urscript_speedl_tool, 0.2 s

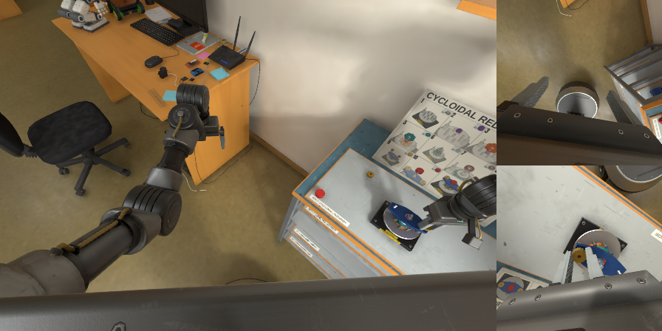R 541 664 223, 0 100 0, -100 0 4, 24. L -149 620 494, 0 100 0, 100 0 5, 110. Base. Camera 768, 0 83 55, 100 0 0

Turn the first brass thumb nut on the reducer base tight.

speedl(in_tool([0.001, 0.005, 0.001, 0.04, -0.01, 2.27]), a=5) # right
rq_move(254) # right
speedl(in_tool([0.000, 0.000, 0.000, 0.00, 0.00, 0.00]), a=5) # left
rq_move(0) # left
set_base([0.000, 0.000, 0.00])
